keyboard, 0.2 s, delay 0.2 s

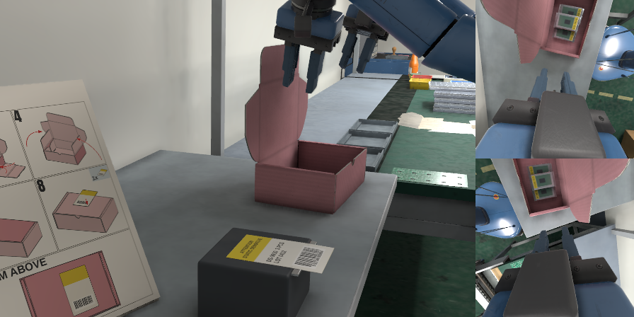R 253 114 1275, -32 93 -19, -87 -21 45, 29. L 106 113 962, -6 92 38, 91 21 -37, 30. Base. Camera 358, 0 25 97, 100 -2 0

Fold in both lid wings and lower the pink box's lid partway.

R> a30 r4 w16 k1 l2 L> a31 r3 w16 k1 e1 l1
